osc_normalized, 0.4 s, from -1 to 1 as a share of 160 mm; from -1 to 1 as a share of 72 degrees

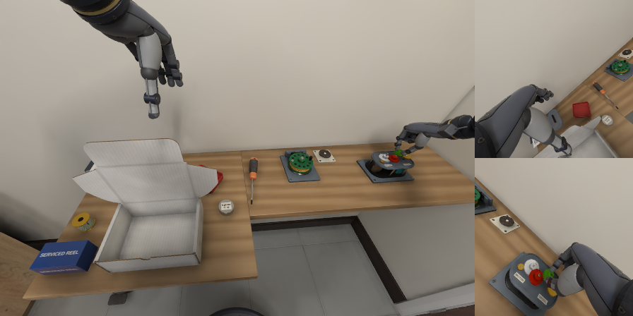R 656 -546 104, 6 2 -100, 95 31 6, 3, tips 15 33 124, 16 58 126, 7 45 63, -10 43 56, -22 41 51. L 434 146 395, 0 0 -100, -100 0 0, 96, tips 15 12 123, 21 -106 124, 4 -106 125, -13 -107 122, -28 -104 102. Base. Camera 132 5 539, 72 4 -70, 6 -100 0

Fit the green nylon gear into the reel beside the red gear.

[0.000, -0.002, -0.009, 0.000, 0.000, 0.000, 1.00, 0.000, 0.000, 0.000, 0.000, 0.000, 0.000, 0.000, 0.000, 0.000, 0.000, 0.000, 0.000, 0.000, 0.000, 0.000, 0.000, 0.000, 0.000, 0.000, 0.000, 0.000, -1.00, 0.000, 0.000, 0.000, 0.000, 0.000, 0.000, 0.000, 0.000, 0.000, 0.000, 0.000, 0.000, 0.000, 0.000, 0.000, 0.000, 0.000, 0.000]
